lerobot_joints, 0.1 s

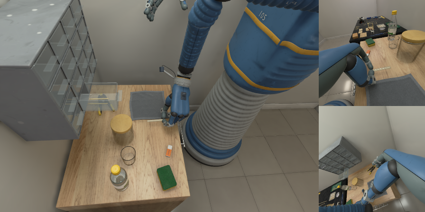R joints 153 1 3 137 138 -38 -83, 585 -85 1244, 14 84 -53, 88 -36 -33, 154, tips 26 -17 196, 37 167 199, 7 168 200, -22 168 194. L joints 97 -7 18 98 82 59 33, 583 254 801, 37 5 -93, 15 -99 1, 0, tips 29 -59 176, 33 -88 179, 11 -70 108, -18 -67 95. Torso joints 432. Camera 709 744 1558, -11 -61 -78, -99 9 8
{"right_j1.pos": 152.8, "right_j2.pos": 1.0, "right_j3.pos": 2.5, "right_j4.pos": 137.2, "right_j5.pos": 138.4, "right_j6.pos": -38.4, "right_j7.pos": -83.3, "right_grip.pos": 100, "right_thumb_x.pos": 26.3, "right_thumb_y.pos": -17.3, "right_thumb_z.pos": 196.4, "right_index_x.pos": 37.1, "right_index_y.pos": 167.0, "right_index_z.pos": 198.5, "right_middle_x.pos": 7.0, "right_middle_y.pos": 167.8, "right_middle_z.pos": 199.6, "right_ring_x.pos": -22.1, "right_ring_y.pos": 168.4, "right_ring_z.pos": 193.7, "left_j1.pos": 97.0, "left_j2.pos": -7.1, "left_j3.pos": 18.5, "left_j4.pos": 98.3, "left_j5.pos": 82.4, "left_j6.pos": 59.5, "left_j7.pos": 32.7, "left_grip.pos": 0, "left_thumb_x.pos": 29.3, "left_thumb_y.pos": -59.2, "left_thumb_z.pos": 176.0, "left_index_x.pos": 33.1, "left_index_y.pos": -87.8, "left_index_z.pos": 178.6, "left_middle_x.pos": 11.2, "left_middle_y.pos": -70.3, "left_middle_z.pos": 107.5, "left_ring_x.pos": -18.4, "left_ring_y.pos": -66.6, "left_ring_z.pos": 95.1, "t1.pos": 432.1}

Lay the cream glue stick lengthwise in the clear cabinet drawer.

{"right_j1.pos": 152.8, "right_j2.pos": 0.9, "right_j3.pos": 2.6, "right_j4.pos": 137.2, "right_j5.pos": 138.5, "right_j6.pos": -38.3, "right_j7.pos": -83.3, "right_grip.pos": 100, "right_thumb_x.pos": 26.3, "right_thumb_y.pos": -17.3, "right_thumb_z.pos": 196.4, "right_index_x.pos": 37.1, "right_index_y.pos": 167.0, "right_index_z.pos": 198.5, "right_middle_x.pos": 7.0, "right_middle_y.pos": 167.8, "right_middle_z.pos": 199.6, "right_ring_x.pos": -22.1, "right_ring_y.pos": 168.4, "right_ring_z.pos": 193.7, "left_j1.pos": 96.9, "left_j2.pos": -7.2, "left_j3.pos": 18.5, "left_j4.pos": 98.0, "left_j5.pos": 82.5, "left_j6.pos": 59.6, "left_j7.pos": 32.6, "left_grip.pos": 0, "left_thumb_x.pos": 29.7, "left_thumb_y.pos": -62.2, "left_thumb_z.pos": 174.8, "left_index_x.pos": 33.2, "left_index_y.pos": -84.9, "left_index_z.pos": 177.3, "left_middle_x.pos": 11.2, "left_middle_y.pos": -70.8, "left_middle_z.pos": 106.5, "left_ring_x.pos": -18.4, "left_ring_y.pos": -67.2, "left_ring_z.pos": 94.6, "t1.pos": 431.9}
